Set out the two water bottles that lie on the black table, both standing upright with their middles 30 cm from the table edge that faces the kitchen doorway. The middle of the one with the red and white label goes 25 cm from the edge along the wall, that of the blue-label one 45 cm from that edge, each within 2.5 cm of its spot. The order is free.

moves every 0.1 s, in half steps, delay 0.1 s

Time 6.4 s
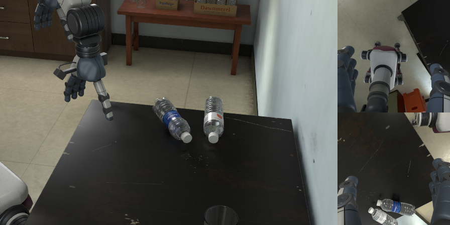C531 R448658517500600500428500569126t500425645i523574647m500574647r477574647e401553561 L408642604500600500572500431126t500576645i523426647m500426647r477426647e340571642

hold
R500506500e502512510 L500508500
R500522502498500500500e510536522 L502524501498500500500e510532516
R502542501499500502500e518554531 L503544503499500502500e516554525
R503552503499500502500e524564533 L503556505499500502500e520562530
R502554501e526564531 L502554501e517560529
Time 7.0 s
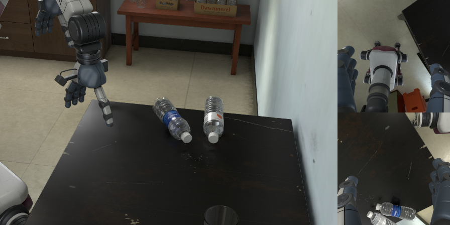C531 R448665517499600499428500569126t500425645i523574647m500574647r477574647e403560565 L409649604499600499572500431126t500576645i523426647m500426647r477426647e342577645

R498546500e524556529 L500546498e517552527
R498534499e520544522 L497532497e513540521
R499520496501500498500e510532516 L497514497501500498500e509526519
R500506498e502518510 L497500497e504512509
R498498500e497506505
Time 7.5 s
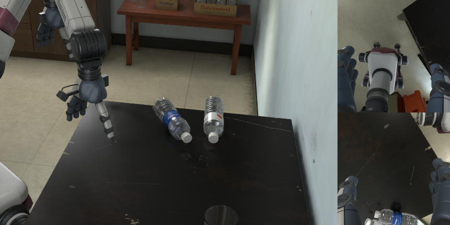C531 R448674517500600500428500569126t500425645i523574647m500574647r477574647e409573572 L409658604500600500572500431126t500576645i523426647m500426647r477426647e346590652

Re500500498
R499502496500500500500 L498502499
hold
R508502508t500507500i500493500m500493500r500493500 L496504507
R517500519500498500500t500512500i500488500m500488500r500488500e495492495 L483500516
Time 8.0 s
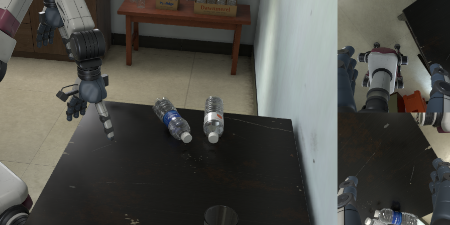C531 R448674517500600500428500569126t500425645i523573647m500573647r477573647e409574573 L408657604500600500572500431126t500576645i523426647m500426647r477426647e346590652

R531502534500492500500t500511500i500489500m500489500r500489500e494488491 L470500530
R547502548500482500500t500509499i500490499m500490499r500490499e495488489 L457502543
R560502562500470500500t500507499i500496499m500496499r500496499e502492489 L447502552
R571502573502462500500i500496500m500496500r500496500e506502501 L443500555
R576502576502456500500t500503502i500496501m500496501r500496501e516514506 L450498547
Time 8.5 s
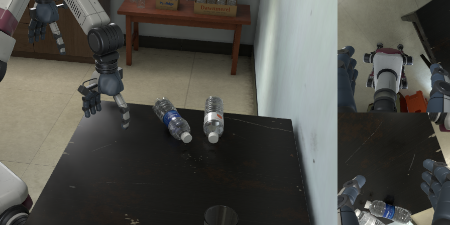C531 R460674529500600500417500556100t500440645i523558646m500558646r477558646e408572571 L398657614500600500572499431126t500576645i523426647m500426647r477426647e336590660

R576504576500454500500t500498500i500498500m500498500r500498500e521520509 L462500538
R578506578502456500500t500503500i500498500m500498500r500498500 L476500526
R576506578502456500500t500517500i500491500m500491500r500491500
R576508578501454498500t500502500i500499500m500499500r500499500
R578510578501452498500t500498499i500503500m500503500r500503500 L500502500
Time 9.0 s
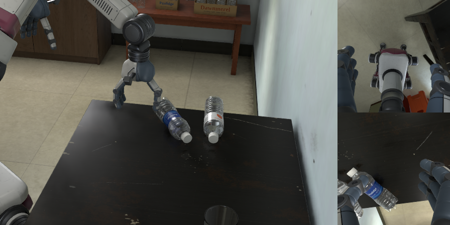C531 R480675550499600499402499518086t500448646i523551647m500551647r477551647e414578573 L390657621500600500572499431126t500576645i523426647m500426647r477426647e325590666

R576514576502450500500
R576516574502446500500 L500500500
R570520569502448500500
R559524558501454498500
R543526543501466498500
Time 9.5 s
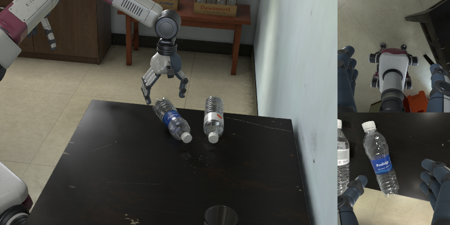C531 R499679570499600499404499472095t500443645i523556647m500556647r477556647e426588573 L390657621500600500572500431126t500576645i523426647m500426647r477426647e325590666

R529524528501482498500
R518518516502492500500
R508510506
hold
hold
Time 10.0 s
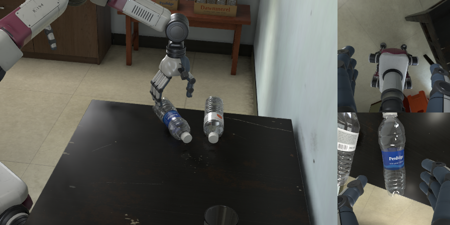C531 R505683575499600500408499460095t500443645i523556647m500556647r477556647e432594573 L390657621500600500572500431126t500576645i523426647m500426647r477426647e325590666

hold
R498520499
R496542499500502498500
R498562499
R500570498
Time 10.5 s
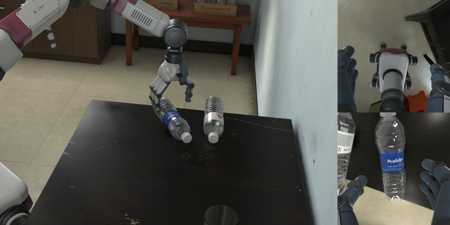C531 R504689575500600500408500461095t500443645i523556647m500556647r477556647e432596573 L390657621500600500572500431126t500576645i523426647m500426647r477426647e325590666

R500566498
R498552500
R500534500
R500522500
R500512500
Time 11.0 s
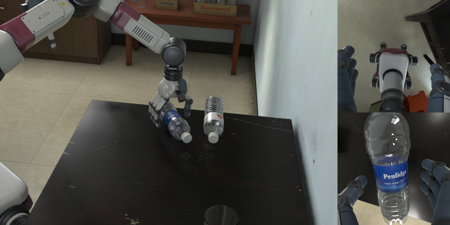C531 R504703575500600500408500461095t500443645i523556647m500556647r477556647e435604575 L390657621500600500572500431126t500576645i523426647m500426647r477426647e325590666

hold
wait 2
Rt500510500i500493500m500493500r500493500
Rt500514500i500489500m500489500r500489500
Rt500512500i500489500m500489500r500489500
Ri500489500m500489500r500489500
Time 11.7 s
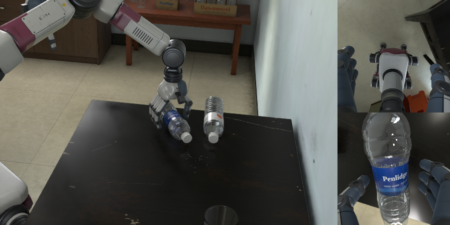C531 R504704575500600500408500461083t500450645i523550647m500550647r477550647e436605575 L390657621500600500572500431126t500576645i523426647m500426647r477426647e325590666

Ri500488500m500488500r500488500
Rt500504500i500488500m500488500r500488500
Rt500506500i500488500m500488500r500488500
Rt500509500i500488500m500488500r500488500
Rt500512500i500487500m500487500r500501500
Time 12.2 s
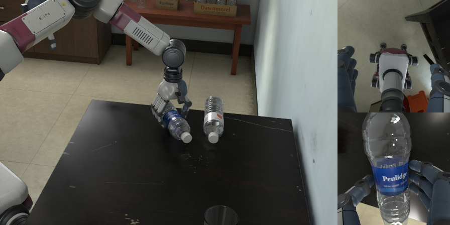C531 R504704575500600500408500461058t500458645i523533647m500533647r477534647e436605575 L390657621500600500572500431126t500576645i523426647m500426647r477426647e325590666

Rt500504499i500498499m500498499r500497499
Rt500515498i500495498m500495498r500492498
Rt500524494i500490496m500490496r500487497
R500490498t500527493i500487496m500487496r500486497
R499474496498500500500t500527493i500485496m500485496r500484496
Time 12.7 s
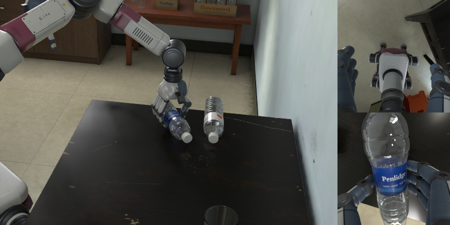C531 R504704575500600500408500461049t500461645i523528647m500528647r477531647e436605575 L390657621500600500572500431126t500576645i523426647m500426647r477426647e325590666

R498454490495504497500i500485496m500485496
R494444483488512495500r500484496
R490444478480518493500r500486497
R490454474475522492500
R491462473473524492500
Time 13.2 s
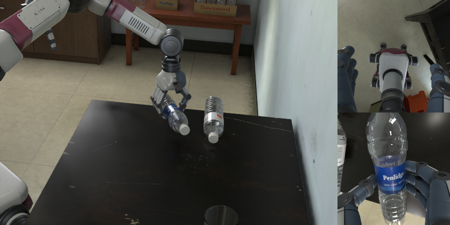C531 R503694571503600492405500468043t500464644i523526646m500526646r477528646e430601578 L390657621500600500572500431126t500576645i523426647m500426647r477426647e325590666

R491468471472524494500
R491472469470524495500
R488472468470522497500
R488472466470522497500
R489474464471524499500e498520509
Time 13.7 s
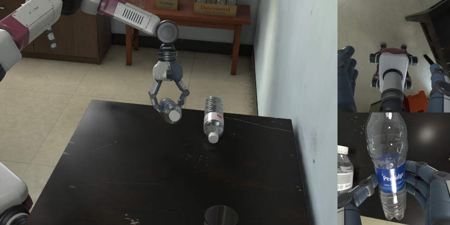C531 R501686563504594466401500489043t500465644i523526646m500525646r477527646e423606585 L390657621500600500572500431126t500576645i523426647m500426647r477426647e325590666

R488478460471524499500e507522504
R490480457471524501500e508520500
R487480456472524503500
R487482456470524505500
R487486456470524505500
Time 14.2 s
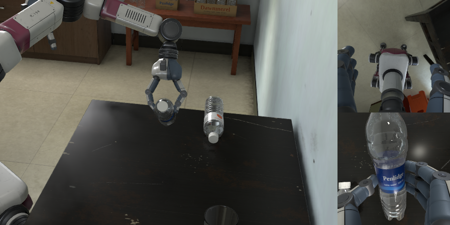C531 R497680551494582443401500511043t500465644i523526646m500525646r477527646e424612586 L390657621500600500572500431126t500576645i523426647m500426647r477426647e325590666

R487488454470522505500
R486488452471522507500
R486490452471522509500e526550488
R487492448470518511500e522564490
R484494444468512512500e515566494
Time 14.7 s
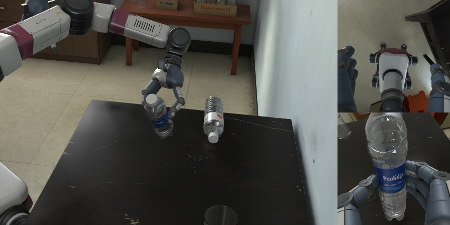C531 R494677538475563426405501532043t500465644i523526646m500525646r477527646e430622584 L390657621500600500572500431126t500576645i523426647m500426647r477426647e325590666

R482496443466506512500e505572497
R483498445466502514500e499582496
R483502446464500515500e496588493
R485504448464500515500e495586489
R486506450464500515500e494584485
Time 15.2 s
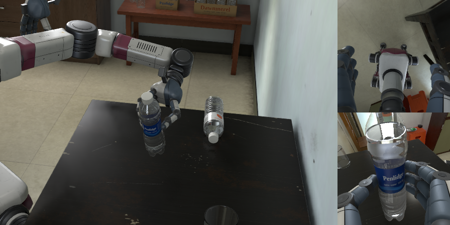C531 R489676523465534413407500538043t500465644i523526646m500525646r477527646e432642582 L390657621500600500572500431126t500576645i523426647m500426647r477426647e325590666

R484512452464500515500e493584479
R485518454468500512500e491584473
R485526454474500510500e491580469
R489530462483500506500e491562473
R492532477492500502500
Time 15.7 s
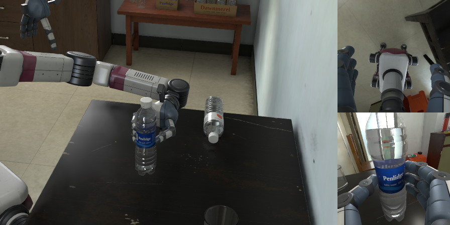C531 R485679510462503407407500538043t500465644i523526646m500525646r477527646e430664576 L390657621500600500572500431126t500576645i523426647m500426647r477426647e325590666

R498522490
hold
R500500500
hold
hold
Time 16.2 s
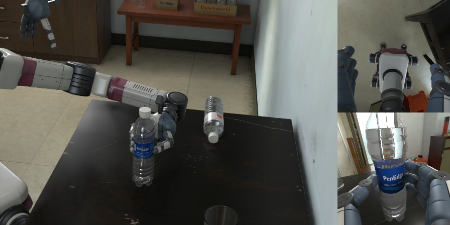C531 R485684507462500407407501538043t500465644i523526646m500525646r477527646e429669574 L390657621500600500572500431126t500576645i523426647m500426647r477426647e325590666

R499500502
R499504504504500499500
R501506506508500498500
R501506506508500498500
R501506506508500498500
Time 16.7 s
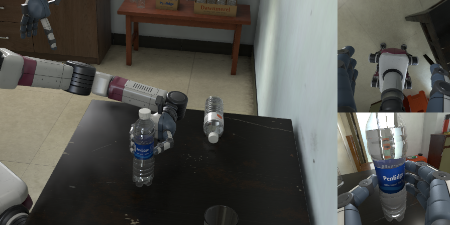C531 R485686508462503407407500538043t500465644i523526646m500525646r477527646e430669574 L390657621500600500572500431126t500576645i523426647m500426647r477426647e326590666

R501506506506500499500
R501508504
R498510500
R498510499
R500498500
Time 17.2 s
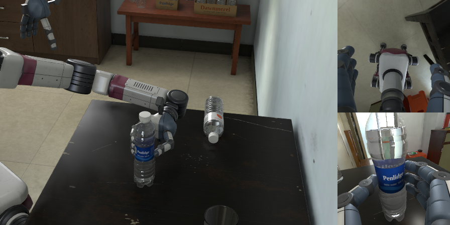C531 R485688509462507408407500538043t500465644i523526646m500525646r477527646e430668574 L390657621500600500572500431126t500576645i523426647m500426647r477426647e325590666

hold
hold
hold
hold
hold
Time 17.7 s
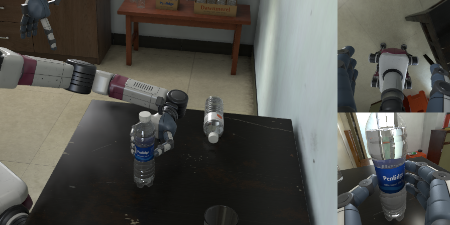C531 R485688509462507408407499538043t500465644i523526646m500525646r477527646e430668574 L390657621500600500572500431126t500576645i523426647m500426647r477426647e326590666

Rt500515497i500492498m500493498r500493498
R500500502t500503500i500499500m500499500r500499500
Rt500499500i500501500m500501500r500501500
Rt500498500i500502500m500502500r500502500
Rt500497500i500503500m500503500r500503500
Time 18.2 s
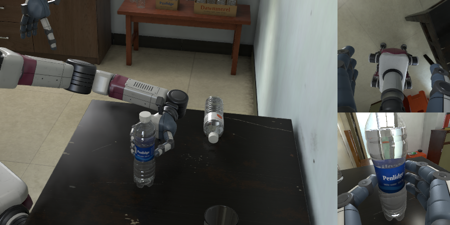C531 R485688509462507408407499538046t500463645i523527646m500527646r477528647e430668574 L390657621500600500572500431126t500576645i523426647m500426647r477426647e325590666

Rt500495500i500509500m500509500r500508500
Rt500486500i500518500m500518500r500517500
Rt500477499i500524500m500524500r500523500
Rt500483500i500520500m500520500r500519500
R500498502t500492500
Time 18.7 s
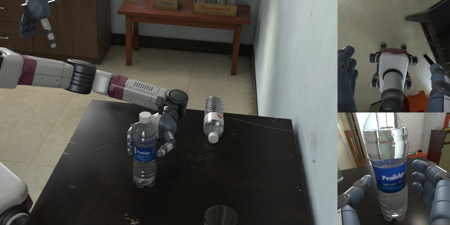C531 R485688509462507408407499538076t500450645i523544647m500544647r477545647e430668574 L390657621500600500572500431126t500576645i523426647m500426647r477426647e326590666

R505488511t500499500
R510478524502500500500
R518466541506500499500
R528458555511498495500
R539456567520494489500
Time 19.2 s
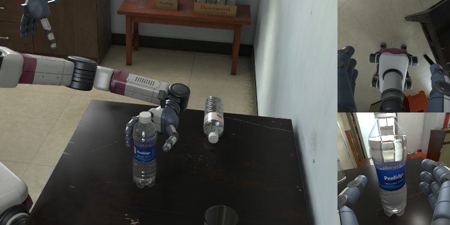C531 R487683514463509408407499537095t500443645i523556647m500555647r477555647e431664575 L390657621500600500572500431126t500576645i523426647m500426647r477426647e326590666

R545458576531492482500
R550464580540492478500
R552470580544490477500
R554478580546488477500
R556486579548486478500
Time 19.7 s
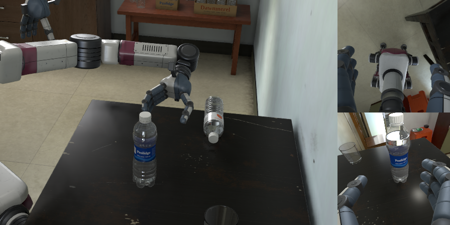C531 R499674534473540413405504531095t500443645i523556647m500555647r477555647e436646578 L390657621500600500572500431126t500576645i523426647m500426647r477426647e325590666

R560494578548486478500
R561500576548486478500
R559506574549486480500
R559510572551484482500
R558516568551482482500
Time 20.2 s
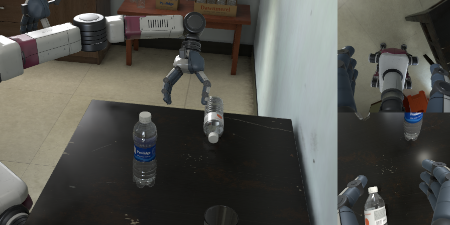C531 R515673555494577436403511522095t500443645i523556647m500555647r477555647e441630575 L390657621500600500572500431126t500576645i523426647m500426647r477426647e325590666

R554520563551482482500
R549524556552482483500
R545526549550482484500
R538528540544482485500
R531528534536484489500
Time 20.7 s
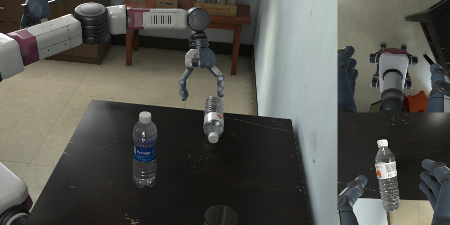C531 R529678573514596477402517513095t500442645i523556647m500555647r477556647e443623573 L390657621500600500572500431126t500576645i523426647m500426647r477426647e325590666

R523528525525490492500
R517522519516494496500
R509514510
hold
hold
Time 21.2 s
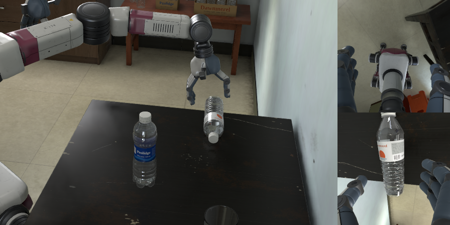C531 R535684579520598499402520508095t500442645i523556647m500555647r477556647e444623571 L390657621500600500572500431126t500576645i523426647m500426647r477426647e325590666

hold
R504520499
R508542498500502498500
R512564497
R514572499
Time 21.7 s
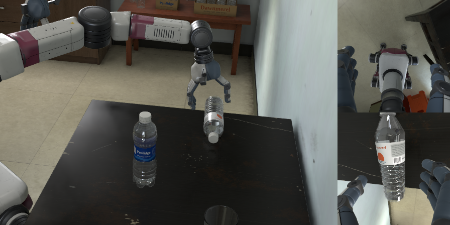C531 R536690579521598498403521509095t500442645i523556647m500555647r477556647e445625571 L390657621500600500572500431126t500576645i523426647m500426647r477426647e326590666

R514566497
R512552499
R508536500
R506524501
R504512499
